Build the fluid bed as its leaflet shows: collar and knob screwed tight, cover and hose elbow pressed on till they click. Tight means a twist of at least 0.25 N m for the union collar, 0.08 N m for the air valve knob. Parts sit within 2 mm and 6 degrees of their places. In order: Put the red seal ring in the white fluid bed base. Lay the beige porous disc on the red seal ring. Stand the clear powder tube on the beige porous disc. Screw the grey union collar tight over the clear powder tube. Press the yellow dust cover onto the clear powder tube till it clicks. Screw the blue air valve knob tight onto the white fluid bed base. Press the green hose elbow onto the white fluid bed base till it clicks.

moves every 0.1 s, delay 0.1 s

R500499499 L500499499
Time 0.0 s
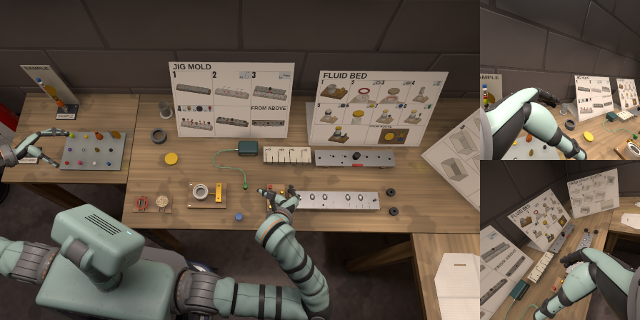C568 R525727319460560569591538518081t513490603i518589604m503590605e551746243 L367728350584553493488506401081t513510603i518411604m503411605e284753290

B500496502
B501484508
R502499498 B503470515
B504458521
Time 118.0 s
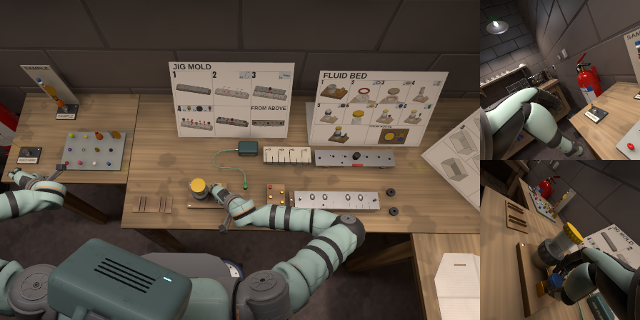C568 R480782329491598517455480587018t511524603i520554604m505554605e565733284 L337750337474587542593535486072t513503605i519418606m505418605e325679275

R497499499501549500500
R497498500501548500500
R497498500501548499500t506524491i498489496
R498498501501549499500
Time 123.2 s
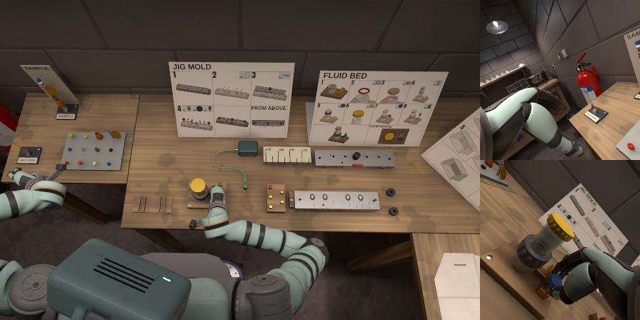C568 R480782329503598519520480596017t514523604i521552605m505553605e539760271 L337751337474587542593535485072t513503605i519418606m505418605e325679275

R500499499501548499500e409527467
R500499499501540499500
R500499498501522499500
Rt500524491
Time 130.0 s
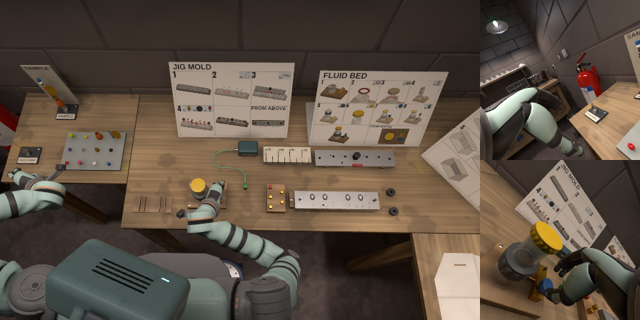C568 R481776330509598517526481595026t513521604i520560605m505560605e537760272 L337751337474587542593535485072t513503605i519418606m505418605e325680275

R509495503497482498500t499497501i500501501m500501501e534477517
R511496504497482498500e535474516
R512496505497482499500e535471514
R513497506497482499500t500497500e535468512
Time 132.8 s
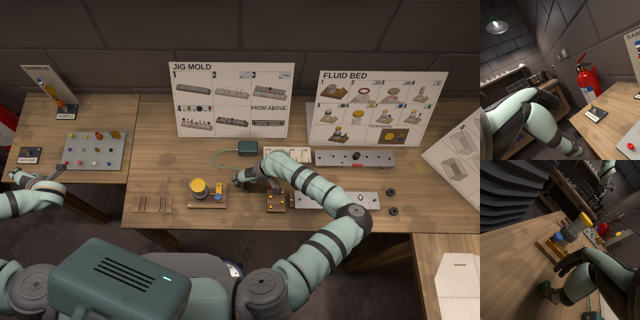C568 R504784341500600500400500501030t513518604i520561606m505561606e571712292 L337751337474587542593535485072t513503605i519418606m505418605e325679275

hold
R501507500499501500500
R501515500
R500516499
R500514499
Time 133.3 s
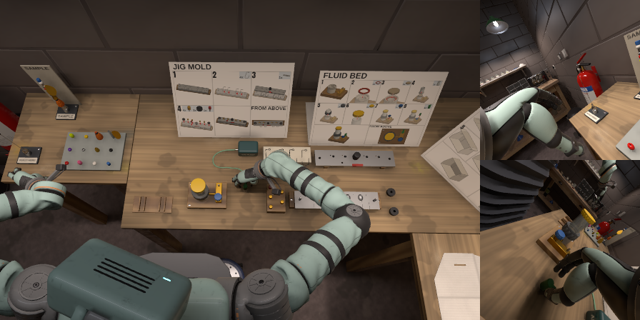C568 R504788341500600499400500502030t513518604i520561606m505561606e569715293 L337751337474587542593535485072t513503605i519418606m505418605e325680275

R501510499
R500506498
R500502499
R500500499
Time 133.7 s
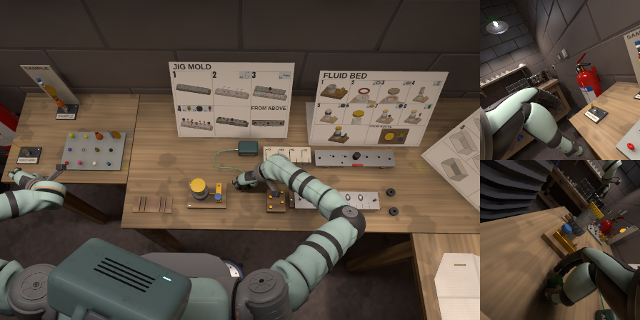C568 R504793341500600499400500502030t513518604i520561606m505561606e568717293 L337751337474587542593535485072t513503605i519418606m505418605e325679275

hold
Rt500502500i500495499m500497499
Rt500505500i500493499m500494499
Ri500494500m500495500
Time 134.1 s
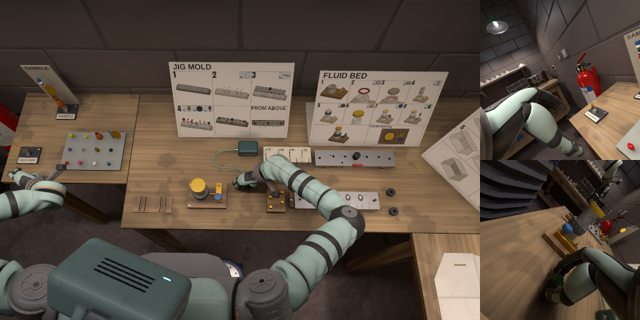C568 R504793341500600499400500502025t513520604i520557605m505558605e568718293 L337751337474587542593535485072t513503605i519418606m505418605e325679275

Rt500504500i500496500m500496500
Rt500503500i500495500m500496500
Rt500503500i500495500m500495500
Rt500504500i500495500m500496500
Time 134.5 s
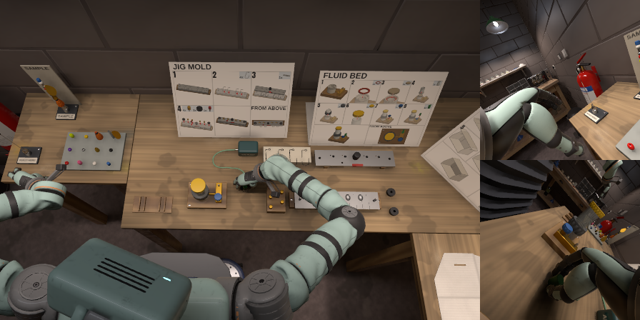C568 R504793341500600499400500502015t513524604i520551605m505552605e568718293 L337751337474587542593535485072t513503605i519418606m505418605e325679275

Rt500504500i500495500m500495500
Rt500504500i500495500m500495500
Rt500501500i500499500m500499500
Rt500505499i499498499m500499499
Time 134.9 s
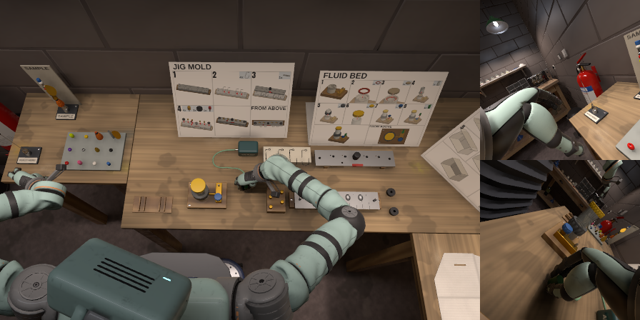C568 R504793341500600499400500502010t513525605i520547606m505549606e568717293 L337751337474587542593535485072t513503605i519418606m505418605e325679275

Rt501509497i499496498m500497498
R501498499t501512497i499495498m500496498
R501491499t501510497
R500485499t501511497i499494498m499494498
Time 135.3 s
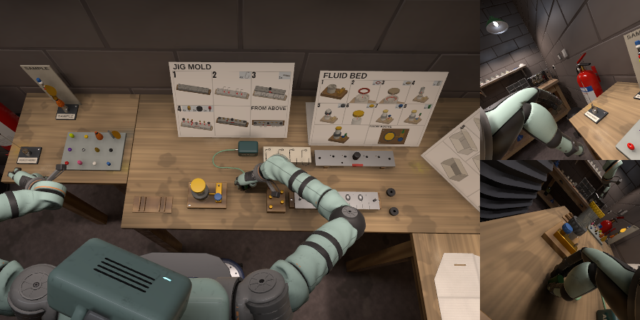C568 R505792341500600499400500502008t513528604i520547605m506550605e569717292 L337751337474587542593535485072t513503605i519418606m505418605e325680275

R500482499m499494497
R500483499
R500489499
hold
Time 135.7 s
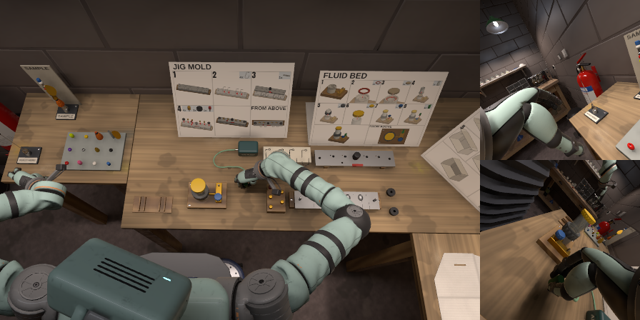C568 R504786341500600500400500502007t513528604i521545605m505549605e571713292 L337751337474587542593535485072t513503605i519418606m505418605e325679275

R500498499
hold
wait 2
R497490499
R491482499
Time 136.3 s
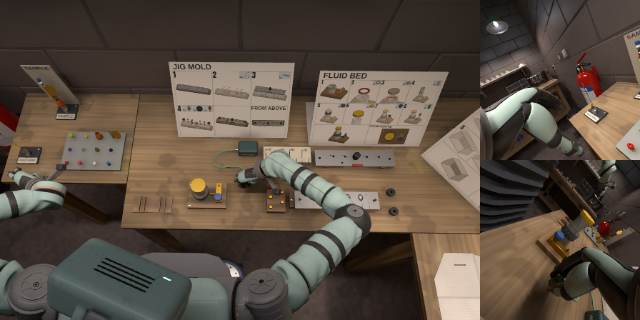C568 R504784341500600499400500502007t513528604i521545605m505549605e571712293 L337751337474587542593535485072t513503605i519418606m505418605e325680275

R482480498501501501500
R473481498e493490512
R467486498500501501500
R465492498
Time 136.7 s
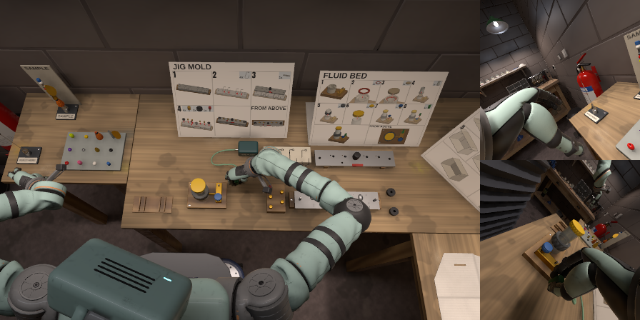C568 R493777341499600500400499504007t513528604i520545605m505549605e568708297 L337750337474587542593535486072t513503605i519418606m505418605e325679275

R468498497
R474502497501501501500
R484505498501501502500
R493506498
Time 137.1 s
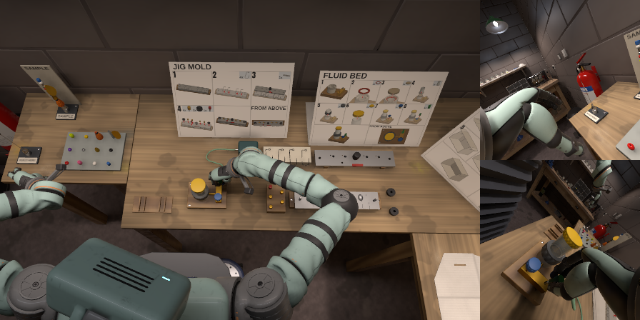C568 R481778340498600500400498505007t514528604i520545605m505549605e562711302 L337751337474587542593535485072t513503605i519418606m505418605e325679275

R498503499
R500500499t499510497i498496499 L501498499
R500499499
hold
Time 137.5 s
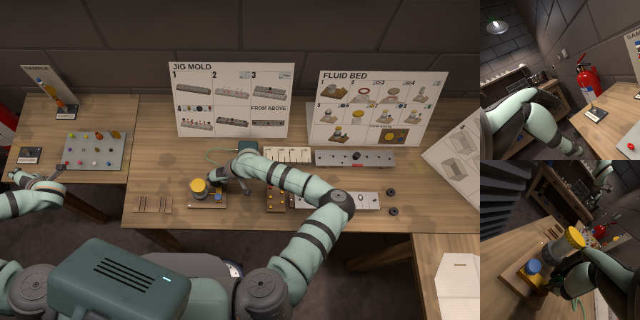C568 R480779340497600500400497505007t513528604i520546605m505549605e562712302 L337751337474587542593535485072t513503605i519418606m505418605e325679275

hold
hold
hold
R501502499499500500500
R501504499497500499500
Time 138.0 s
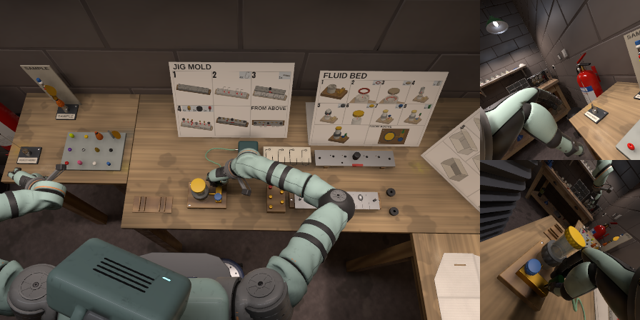C568 R480779340497600500400497505007t513528604i520546606m505549605e561712302 L337751337474587542593535485072t513503605i519418606m505418605e325679275

R501505499
R501506499
R500506499
R500505499
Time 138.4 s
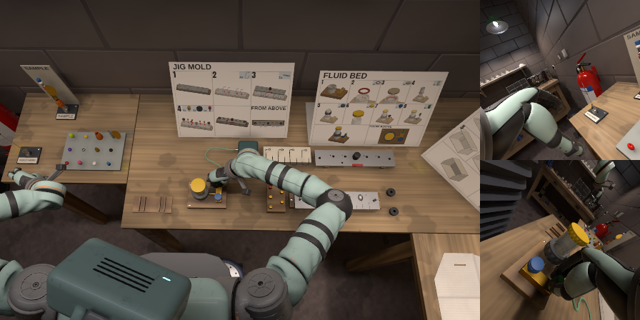C568 R481782340498600498400498505007t513528604i519546606m505549605e560714303 L337751337474587542593535485072t513503605i519418606m505418605e325679275

R501505499
R501504499
R501502499
hold
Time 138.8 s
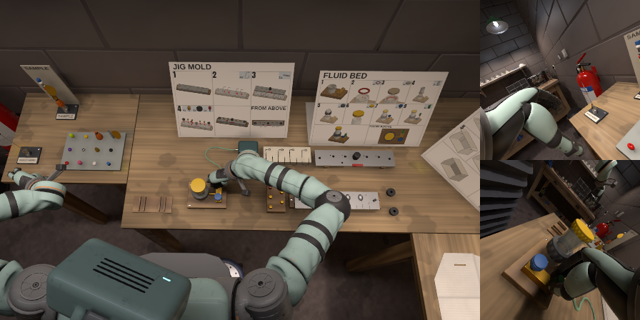C568 R480784340498600498400498505007t513528604i519545605m505549605e560715302 L337751337474587542593535486072t513503605i519418606m505418605e325679275

R501501499
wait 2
R501499499
R501497499
R501497499t498510496
hold
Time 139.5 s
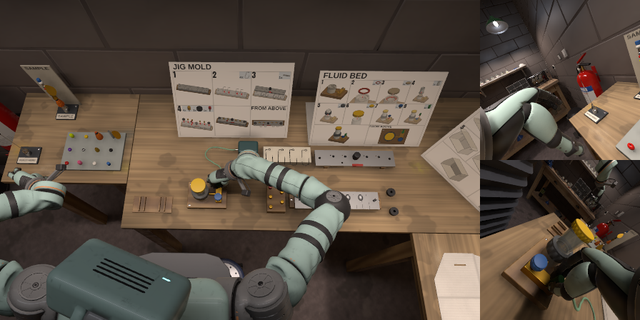C568 R481784340498600498400498505007t513528604i519545605m505549605e560715302 L337751337474587542593535485072t513503605i519418606m505418605e325679275

hold
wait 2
R501497499500499500500t499505499i500498499m500497499
R501497499500498500500t500500501i500499500m500499500
R500497499500497500500t500499500i500501500m500501500
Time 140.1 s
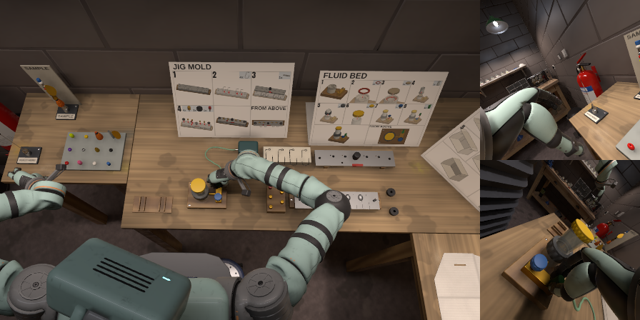C568 R481784340498600498400498504008t512528604i520546606m505550605e560715302 L337751337474587542593535485072t513503605i519418606m505418605e325679275

R500496499t500499500i499502500m500502500
R501496499501498500500t500498499m500502499
R501496499501498500500t500498499i500503499m500503499
R501497499500498500500t500492500i500512500m500508500
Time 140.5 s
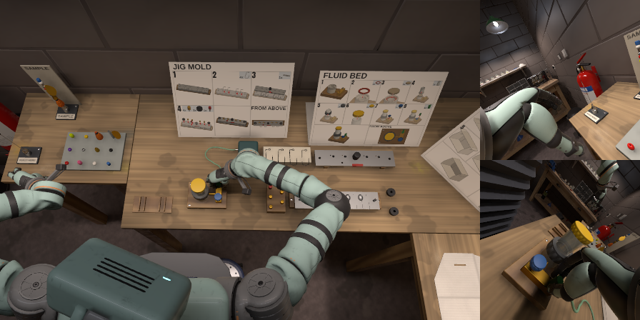C568 R481783340498600498400498500012t513525604i519549606m505552605e560715303 L337751337474587542593535485072t513503605i519418606m505418605e325679275

Rt500493500i500513499
Rt500496501i500509500
Rt500499500i501502500m501501500
R500497499
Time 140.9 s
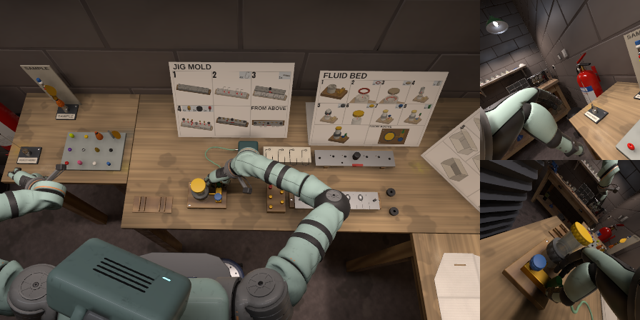C568 R481783340498600498400498499029t512519604i519560605m505560605e559715303 L337751337474587542593535485072t513503605i519418606m505418605e325679275

R500488498500501500500
R501477498501502500500
R502466499505507501500
R503458500509512501500
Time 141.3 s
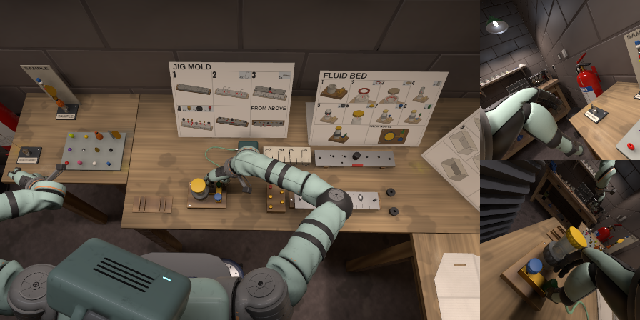C568 R481776340498600500400498502028t513519604i520559605m506559605e563709302 L337751337474587542593535485072t513503605i519418606m505418605e325679275

R506455500511514502500
R510456502511514503500
R516460507511514503500
R522467511511514504500
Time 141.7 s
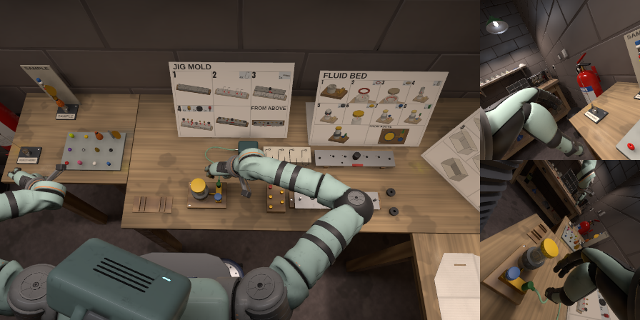C568 R484757342497598517403493523028t513519604i520559605m506559605e572697296 L337751337474587542593535486072t513503605i519418606m505418605e325679275

R527478513510514505500
R530489514510514505500
R527497513511514505500
R522502511511514506500
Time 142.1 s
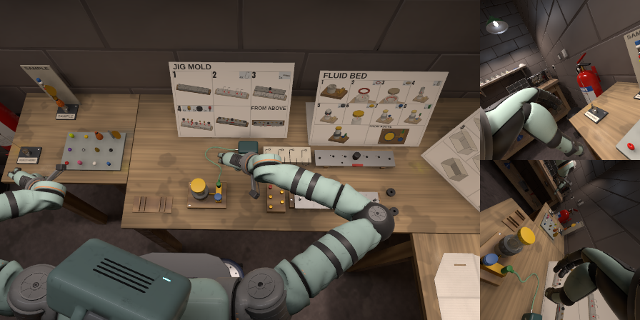C568 R496749349495594533411481541028t513519604i520559605m506559605e579696285 L337751337474587542593535485072t513503605i519418606m505418605e325679275

R515504507511513506500
R510504503511512506500
R505502501507508504500
hold
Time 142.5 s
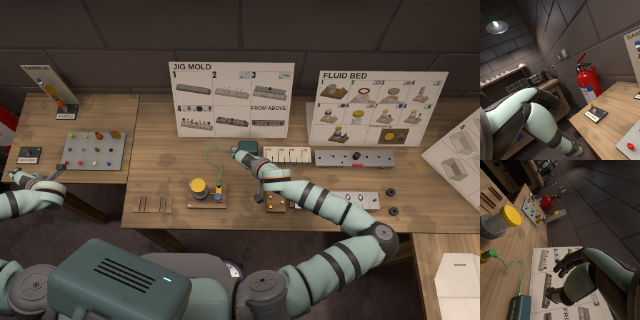C568 R502750352494588548422466553028t513519604i520559605m506559605e581707277 L337751337474587542593535485072t513503605i519418606m505418605e325679275

hold
hold
hold
hold
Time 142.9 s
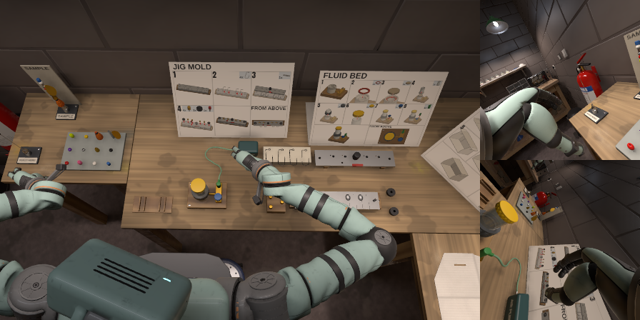C568 R502750353495587549423465553028t513519604i520559605m506559605e581708277 L337751337474587542593535485072t513503605i519418606m505418605e325679275

R499499499
hold
R500499499
hold
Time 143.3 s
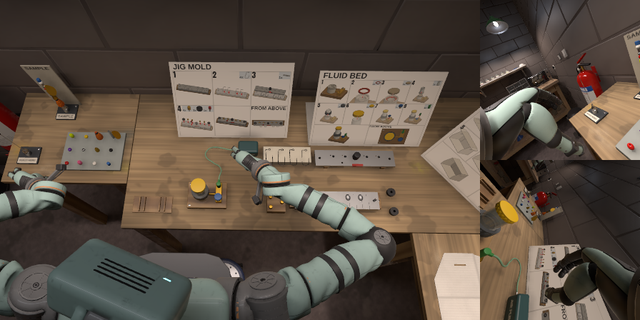C568 R501750353495587549423465553028t513519604i520559605m506559605e581708277 L337751337474587542593535485072t513503605i519418606m505418605e325679275

hold
hold
hold
hold
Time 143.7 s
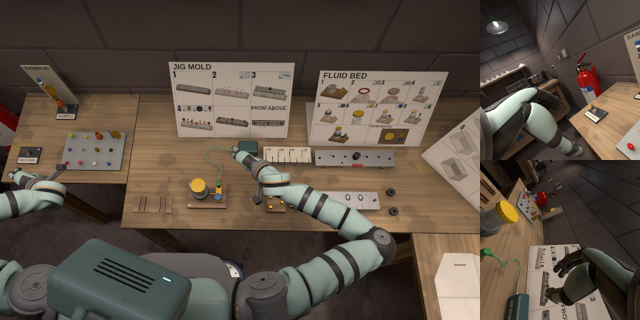C568 R501750353495587549423465553028t513519604i520559605m506559605e581708277 L337751337474587542593535485072t513503605i519418606m505418605e325679275

hold
hold
hold
hold
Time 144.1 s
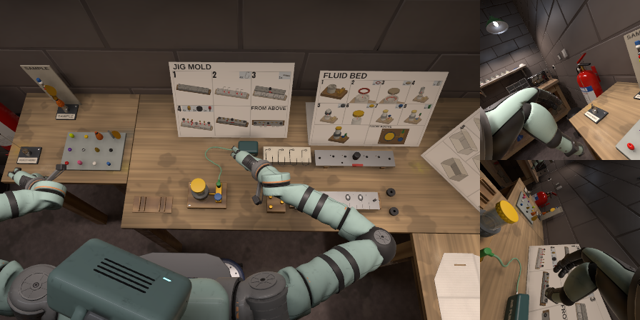C568 R501750353495587549423465553028t513519604i520559605m506559605e581708277 L337751337474587542593535485072t513503605i519418606m505418605e325679275

done
